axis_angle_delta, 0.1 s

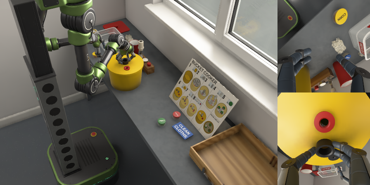R 416 23 982, 4 32 -95, -98 20 3, 37, tips 0 -25 143, 12 29 145, -12 29 146. L 358 279 917, 34 7 -94, 64 71 29, 65, tips 0 41 145, 12 -40 147, -12 -40 147. Base. Camera -252 -1405 2152, 35 65 -68, 88 -48 -1

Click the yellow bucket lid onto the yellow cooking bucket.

right position: 0.0 0.0 0.3; rotation: -0.74 -0.64 0.22 0.4; gripper: 2.3; thumb: 0.0 3.6 -1.8; index: 0.0 -3.3 -1.1; middle: 0.0 -3.3 -1.2
left position: 0.1 0.0 0.0; rotation: 0.93 0.38 0.00 0.1; gripper: 6.5; thumb: 0.0 0.0 0.0; index: 0.0 0.0 0.0; middle: 0.0 0.0 0.0
base: 0.0 0.0 0.0
